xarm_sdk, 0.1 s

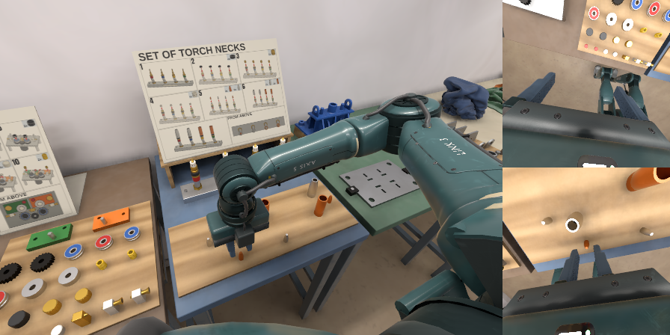R 349 -115 861, 0 0 -100, -3 -100 0, 28. L 314 364 1067, 0 0 -100, 0 -100 0, 110. Base. Head -24 41. Camera 106 -34 1314, 69 -31 -65, -41 -91 0
right.set_servo_cartesian([348.5, -115.2, 860.8, 179.8, 0.2, -1.5])
right.set_gripper_position(216)
left.set_servo_cartesian([314.1, 363.7, 1067.0, 180.0, 0.0, 0.0])
left.set_gripper_position(850)
base.move(0.0, 0.0, 0.0)
head.move(-24.0, 40.9)

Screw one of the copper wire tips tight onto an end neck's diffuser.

right.set_servo_cartesian([349.0, -114.7, 859.1, 179.8, 0.3, -1.5])
left.set_servo_cartesian([314.0, 363.7, 1066.9, 180.0, 0.0, 0.0])
base.move(-0.1, -0.1, 0.0)
